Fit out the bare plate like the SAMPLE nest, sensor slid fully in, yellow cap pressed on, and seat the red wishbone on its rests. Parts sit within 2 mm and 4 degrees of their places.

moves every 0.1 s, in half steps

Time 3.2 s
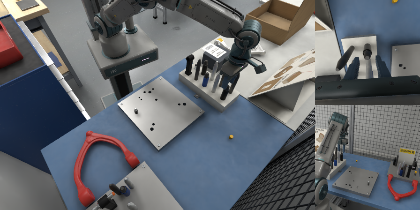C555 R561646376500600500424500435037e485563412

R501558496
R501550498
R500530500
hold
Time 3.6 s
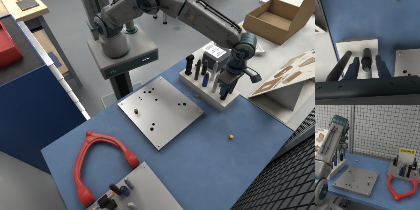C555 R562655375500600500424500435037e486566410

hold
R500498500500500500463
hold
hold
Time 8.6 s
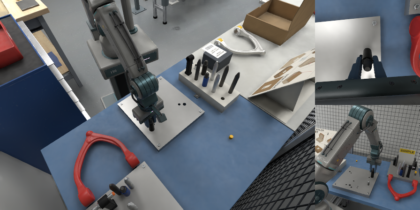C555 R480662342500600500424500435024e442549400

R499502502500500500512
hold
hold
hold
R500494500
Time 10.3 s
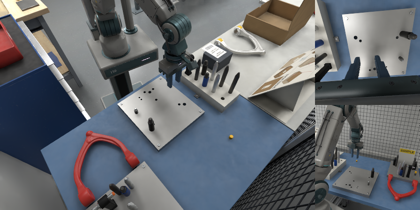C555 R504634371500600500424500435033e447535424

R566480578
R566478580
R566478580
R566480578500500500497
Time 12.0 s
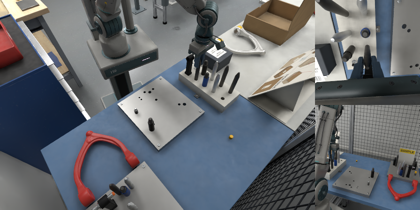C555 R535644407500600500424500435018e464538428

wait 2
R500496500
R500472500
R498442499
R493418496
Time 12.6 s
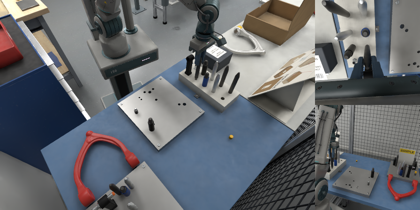C555 R535638407500600500424500435018e462537430

R487408486e462480517
R468430465
R448464440
R436496429
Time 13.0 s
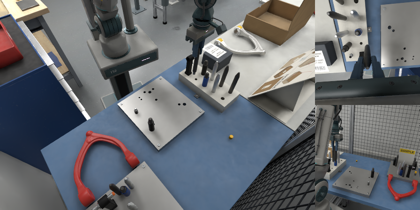C555 R528624399500600500424500435018e453533433

R433514426
R433522426
R433522426
R432522428
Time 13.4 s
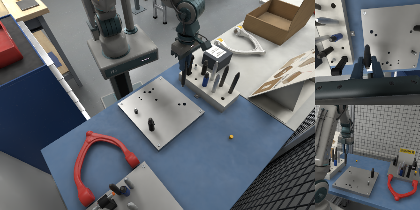C555 R516628385500600500424500435018e448533429

R433522426
R435522427
R435522427
R433522426
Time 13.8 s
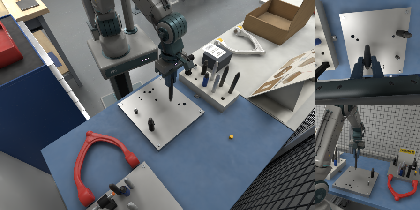C555 R501633370500600500424500435018e444535423

R433520426
R433522426
R438522432
R452530448
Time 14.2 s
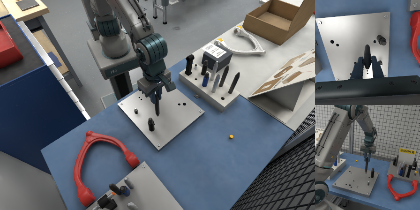C555 R485639352500600500424500435018e441538415

R471534468
R487522486
hold
R499498502
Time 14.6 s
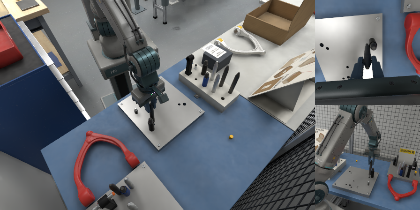C555 R481644347500600500424500435018e440540411

hold
hold
R500502500
R502506501
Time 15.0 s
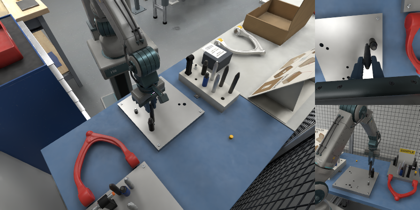C555 R481644348500600500424500435018e440541411

R502508501
R500508500
R500508500
R500508500
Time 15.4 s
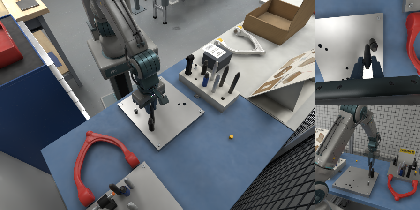C555 R481646348500600500424500435018e440541410

R500508500
R500508500
R500510500
R499510502
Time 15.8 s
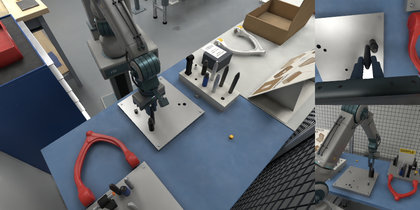C555 R481649348500600500424500435018e441542409

R499508502
R500508500
R500508500
R500508500
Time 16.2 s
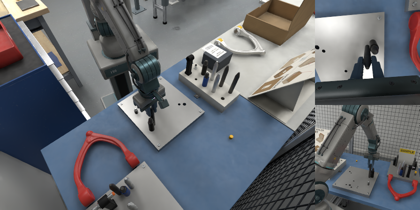C555 R481651348500600500424500435018e441543408

hold
hold
R500498500
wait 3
R500500500500500500513
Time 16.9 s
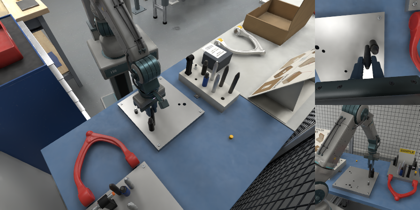C555 R482651348500600500424499435018e441543408

hold
hold
hold
R500490500
R499466502
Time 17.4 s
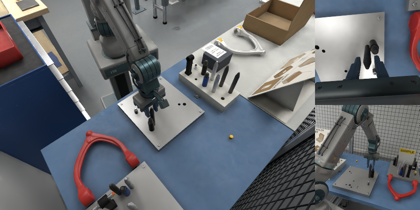C555 R482650348499600500424499435031e441543409

R502440507
R510420517501500498500
R524420535501500498503
R538442560
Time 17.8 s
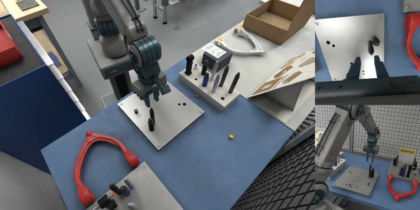C555 R483637350500600500424500435031e440537417

R550468577
R555484583
R556490585
R555492587
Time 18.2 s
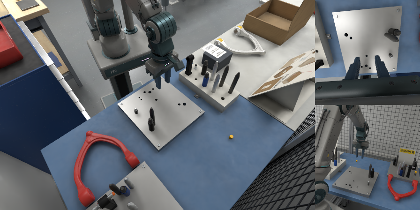C555 R495630369501600500424500435034e442532428

R555494587502500501503
R553494587
R553492587500500500503
R555492587
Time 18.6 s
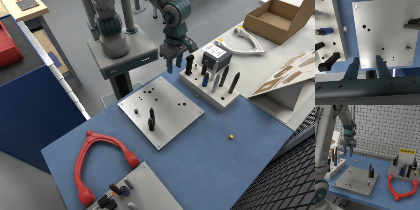C555 R507629388500600500424500435038e445530436

R555492587
R556494585
R554500585502500501503
R553514582
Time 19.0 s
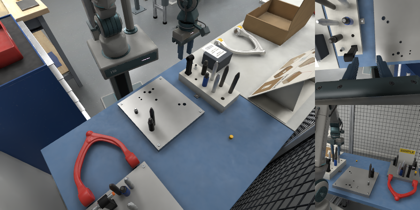C555 R518627404500600500424500435041e448529440

R546536568
R530568543
R515584521
R504576507
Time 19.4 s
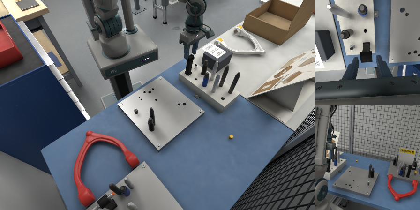C555 R526638417500600500424500435041e456533437

R499554502e519514474
R500526500
hold
hold
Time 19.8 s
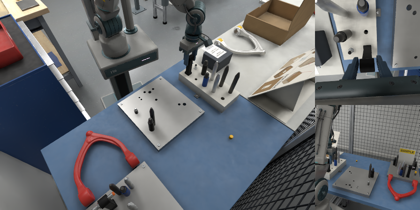C555 R526648417500600500424500435041e459535433

hold
R498500499
hold
R498500501
R498500501500500500460
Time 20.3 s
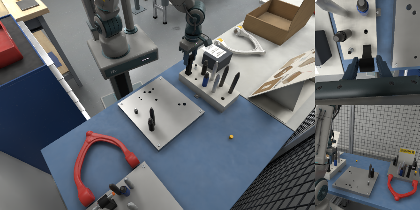C555 R526648417500600500424500435041e459534433

hold
hold
hold
R500490500
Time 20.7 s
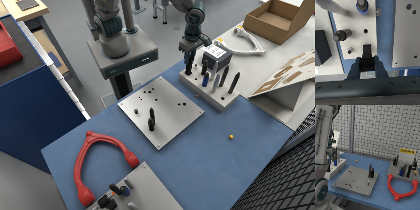C555 R526648418500600500424500435028e459534433

R500462500
R496432499
R489412495
R474414487
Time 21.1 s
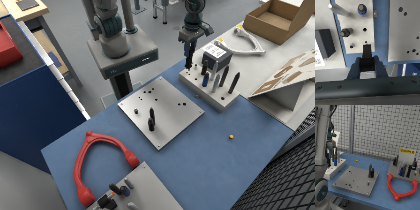C555 R524633417500600500424500435028e453531438

R446444471
R423480457
R413508452
R413520452
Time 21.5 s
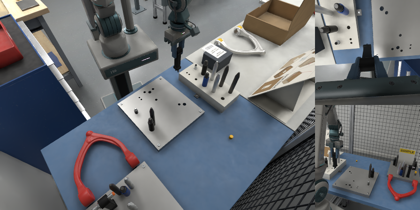C555 R508631408500600501424501435028e443527445

R413522454
R411522454
R411524454
R413524452
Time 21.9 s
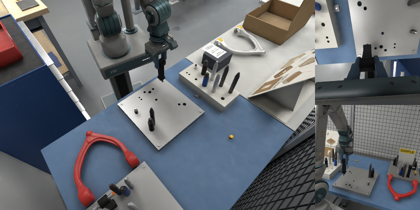C555 R489636398500600501424501435028e438526447

R413522452
R413522454
R413524454
R422526459
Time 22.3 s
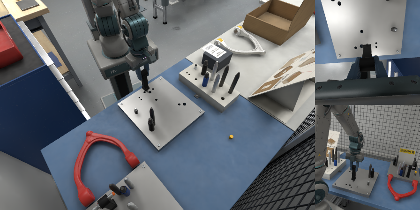C555 R473641389500600500424501435028e435526445

R444532471
R469532484
R488516493
hold
